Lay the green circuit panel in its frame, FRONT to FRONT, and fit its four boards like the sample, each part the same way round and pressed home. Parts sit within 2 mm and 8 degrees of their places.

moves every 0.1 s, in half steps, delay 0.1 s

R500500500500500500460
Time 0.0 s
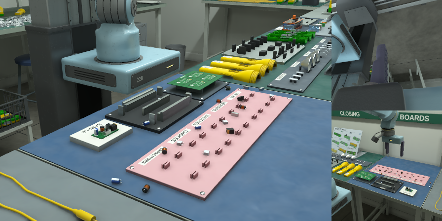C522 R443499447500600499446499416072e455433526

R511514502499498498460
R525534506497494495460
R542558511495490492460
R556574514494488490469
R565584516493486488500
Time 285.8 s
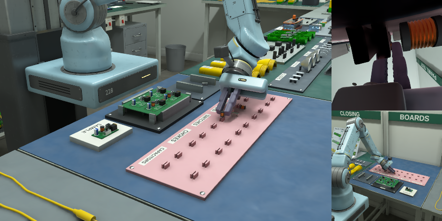C522 R531576431462556427588499453007e523477499

R500506500
hold
R500500500
hold
hold
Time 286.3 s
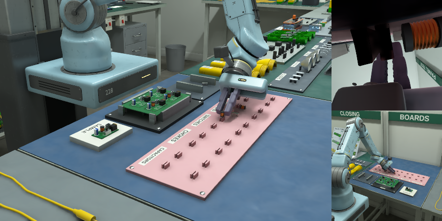C522 R531576431462556427588499453007e524477500

hold
hold
hold
hold
R502502499
hold
R502504499
hold
R500500500
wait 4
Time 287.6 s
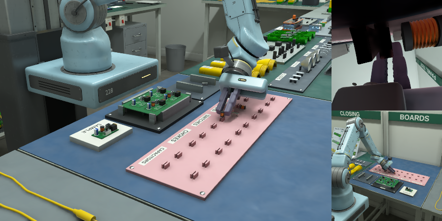C522 R531576431462556427588499453007e523477499

hold
R502500499
R502500499500494500500
R502500499500484500500
R502500499500480500500
R502500499500480500500
R502500499500486500500
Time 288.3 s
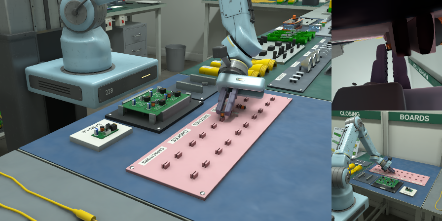C522 R531576430470556423593500463007e523476501

R502502499
hold
R502504499
hold
hold
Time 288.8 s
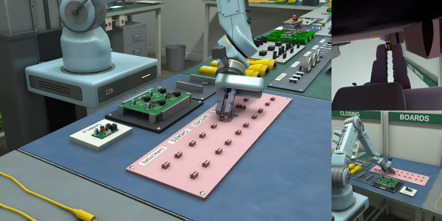C522 R531576430473556422594500467007e523476502

hold
R500502500500500500510
R498502501500500500506
hold
hold
hold
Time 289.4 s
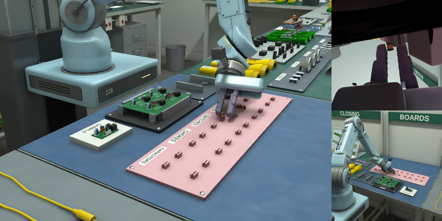C522 R531576431473556422594500467013e523476503

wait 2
R499496498510502496500
R497496499522506493500
R497498499535510488500
R500502500543512482500
R499502498548512479500
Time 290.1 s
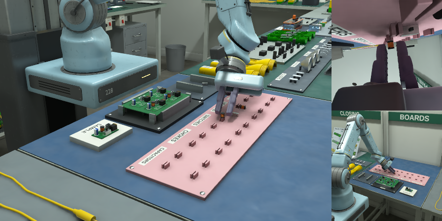C522 R531576431473568432593500463013e517470495

R500500500551514475500
R500500500551514472500e427474418
R501500502551514472500e432484427
R501502502545512474500
R499502498539512475500
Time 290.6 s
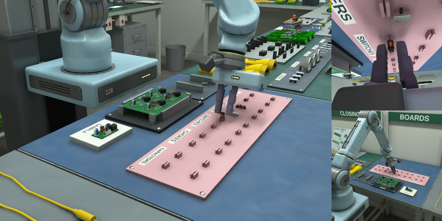C522 R531576431485595473588500453013e499462473

R499502498532510480500
R500502500525508484500
R501500502515504490500
hold
hold
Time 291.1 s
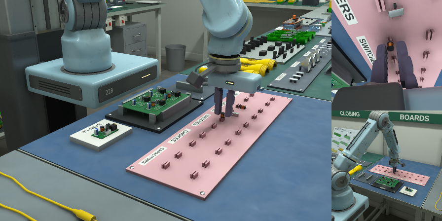C522 R531576430500600499584499446013e485463458

hold
R500504500
R502508499
hold
hold
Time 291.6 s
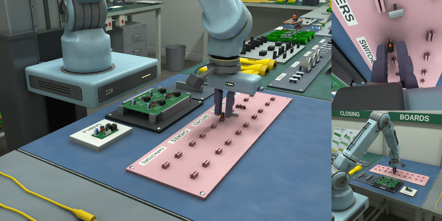C522 R531577430500600499584499446013e485464457

R500500500500502500487
hold
hold
hold
hold
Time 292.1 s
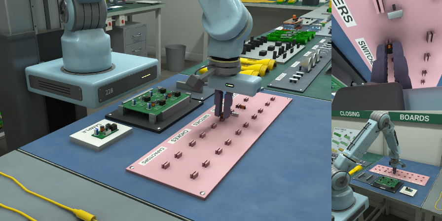C522 R531577430500600499584500445008e485464457

hold
hold
hold
R500490500
R498480501
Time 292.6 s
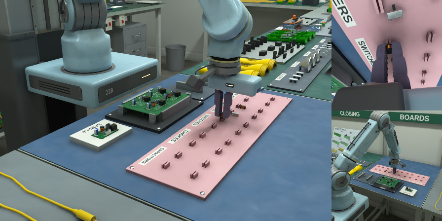C522 R531577430500600499584499445007e485464457

R488464510
R472454520
R446458539
R427472556
R416484565
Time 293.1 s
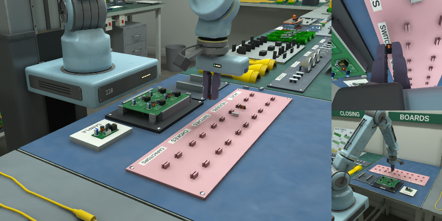C522 R523568436500600499584499445007e479456462

R411490566
R415496563
R418502561
R429510552
R441520542
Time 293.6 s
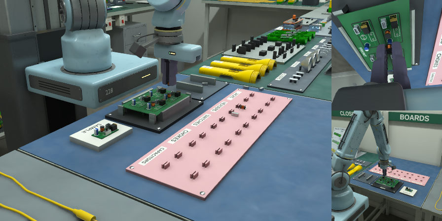C522 R500566453500600499584499445007e467444473

R467528526
R486532511
R495520503
R498506501
hold
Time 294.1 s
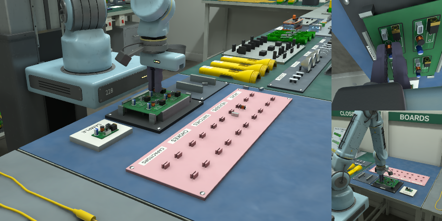C522 R493572457500600500584500445007e469445473

hold
hold
R500502500
R500504500
R500506500
R500506500
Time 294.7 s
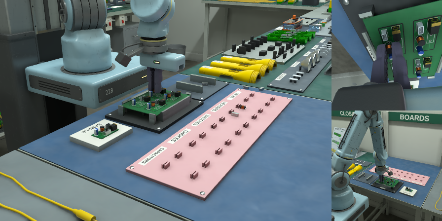C522 R493573457500600499584500445007e469445473

R500506500
R500506500
R500506500
R502506499
hold
R500500500
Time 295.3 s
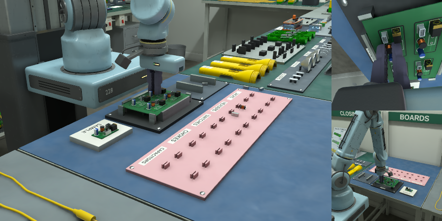C522 R493574457500600499584499445007e470446472

hold
hold
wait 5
R500500500500500500510
R500500500500500500505
hold
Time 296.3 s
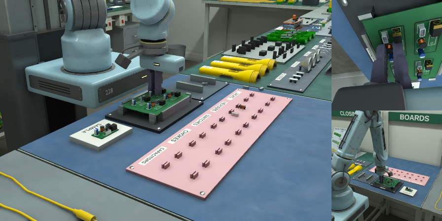C522 R493574457500600499584500445012e470446472

R500500500
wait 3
R500490500
R502480499500502500500
R519472497500516500500
R542474492500536500500
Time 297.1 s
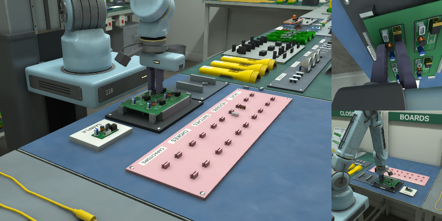C522 R493572457500600499583500445012e468445473

R574486486499554498500
R611500477497564495500
R503506498500494500500 B500500500
R505510497500484496500 B500500500
hold
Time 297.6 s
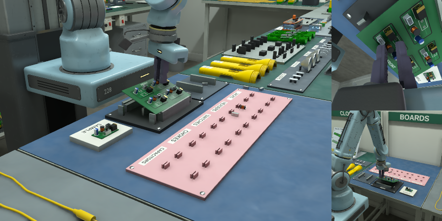C522 R496566458492600503558507419012e471443478

hold
hold
hold
R508502497
R505502497
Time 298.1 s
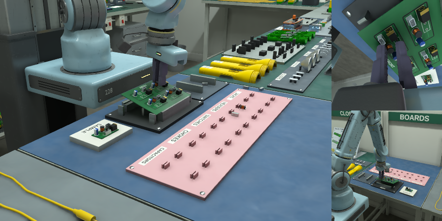C522 R495567458493600503563507422012e470443477

R503502498
hold
R500500500
hold
R498500501
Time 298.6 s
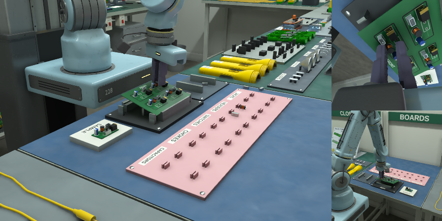C522 R495567458494600502563505422012e469443477

hold
hold
hold
hold
hold
R502502499
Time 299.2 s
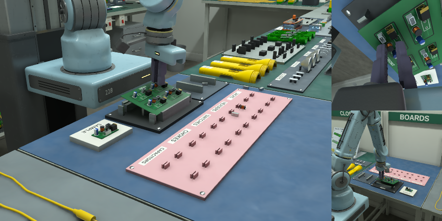C522 R495567458495600502563505423012e469443477

R500504500
R500506500
R500508500
R500506500
R500506500
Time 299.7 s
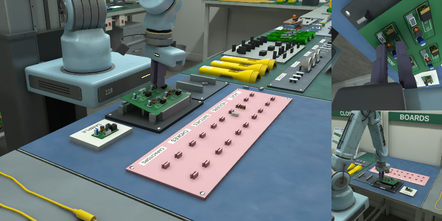C522 R495568458495600502563505423012e469443476

R500506500
R500508500
hold
hold
hold
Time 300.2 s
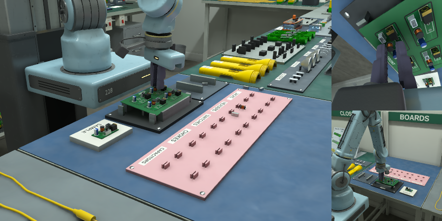C522 R494570458495600502563505423012e470444476

hold
R500504500
R500506500
R500508500
R500506500
R500506500
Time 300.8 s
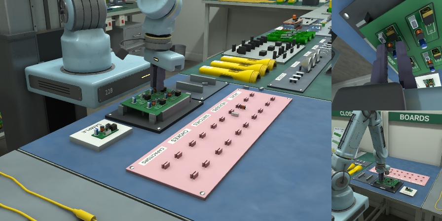C522 R494571458495600502563505423012e471445475

R500504500
R500504500
R500504500
R497502502
hold
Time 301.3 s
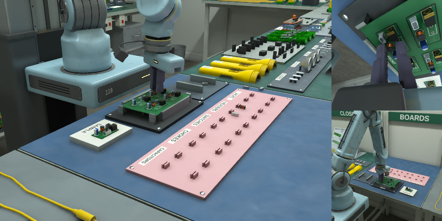C522 R494572459495600502563505423012e472445474

hold
hold
R498496501
R497488499
R497472502
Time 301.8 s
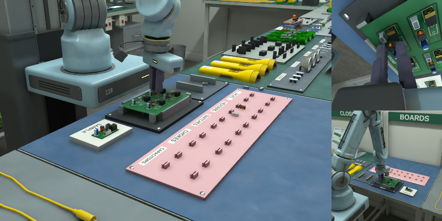C522 R494572459495600502563505423012e472445475

R501462502500502500500
R524462497500516500500
R556476491500536500500
R586496483499554498500
R607512478498566497500
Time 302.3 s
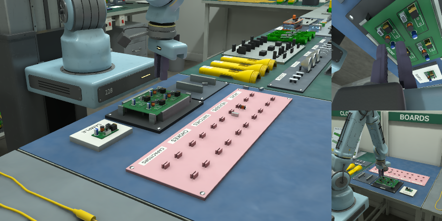C522 R499564458496600503553505415012e469442480

R614520475496570498500
R614524475496572498500
R613524476496572498500
R612524474497570499500
R599524480497562499500
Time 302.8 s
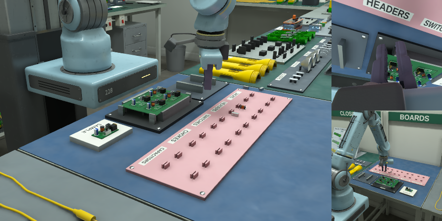C522 R529569452500600502491502400012e489452478

R584524483497552499500
R558526487497536499500
R532526491497522499500
R514518496
hold
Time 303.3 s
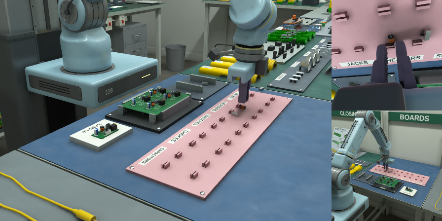C522 R548575449500600500451500413012e504463480

R500500500500500500500
hold
hold
R500506500
R499514498499500498500
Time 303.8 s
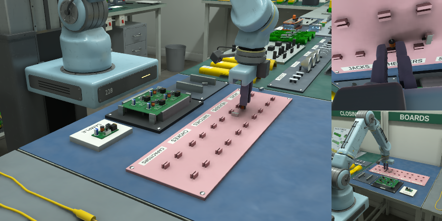C522 R549576448500600500450500414012e505464480

R499516498
R499512498
R500508500
R500504500
hold
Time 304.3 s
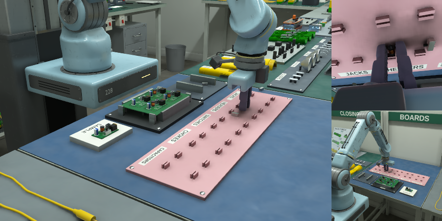C522 R548579448501600499450500414012e506465479

R500500500500500500496
hold
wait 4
R502498499
R505496497
R508498495
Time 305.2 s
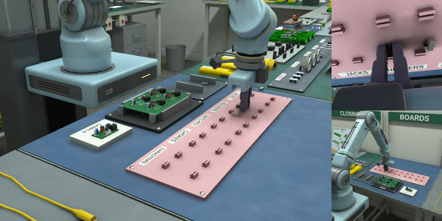C522 R549579448501600499450500414008e506465479

R508500495
R505502497
R502504499500500500505
hold
R502500499
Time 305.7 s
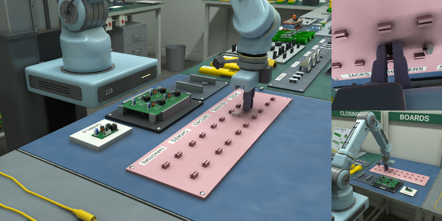C522 R550579447501600500450500414010e507466478

hold
hold
hold
hold
hold
